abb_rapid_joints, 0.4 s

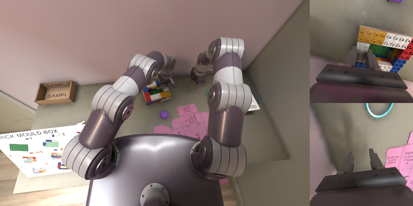R joints 8 63 9 76 0 33 -115, 534 -256 70, 0 0 -100, -96 -29 0, 46. L joints -29 67 17 51 0 44 46, 518 -68 66, 1 -1 -100, -29 96 -1, 30. Torso joints 789. Base. Head 0 63. Camera 4 -1 845, 45 0 -89, 0 -100 0
T_ROB_R: MoveAbsJ [8.1,62.5,9.1,75.6,0.2,32.8,-115.0], vmax, fine, tool0;
T_ROB_R: g_MoveTo 46.2;
T_ROB_L: MoveAbsJ [-29.2,66.9,16.9,51.3,0.2,44.4,46.1], vmax, fine, tool0;
T_ROB_L: g_MoveTo 30.2;
Set_torso [789.0];
Set_base [0.0,0.0,0.0];
Set_head [-0.1,62.9];

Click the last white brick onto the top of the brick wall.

T_ROB_R: MoveAbsJ [8.0,63.2,8.7,74.8,0.2,33.6,-115.0], vmax, fine, tool0;
T_ROB_L: MoveAbsJ [-28.9,71.0,15.6,48.1,1.1,45.7,45.1], vmax, fine, tool0;
T_ROB_L: g_MoveTo 0.1;
Set_torso [787.9];
Set_base [0.0,-0.1,0.0];
